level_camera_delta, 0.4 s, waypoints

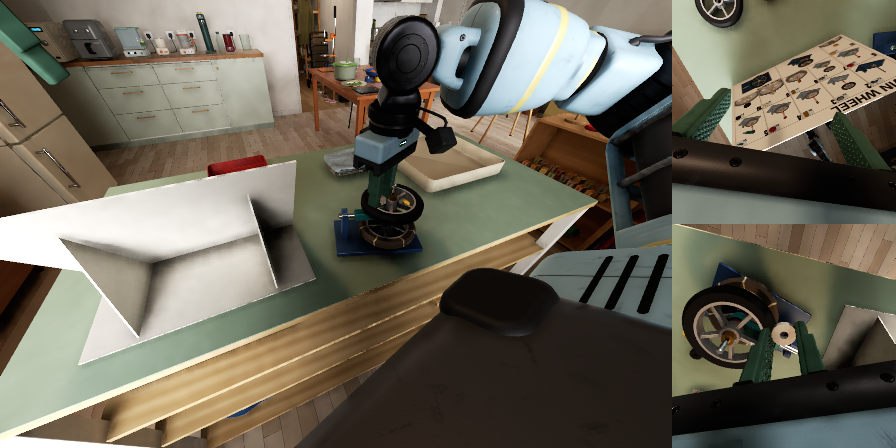R 80 244 335, 0 100 0, -67 0 -74, 25. L -348 39 286, 7 96 28, 97 0 -24, 110. Base. Camera 429, 0 68 73, 100 0 0

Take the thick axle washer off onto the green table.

R484557475499579500475 L500500500 B500500500
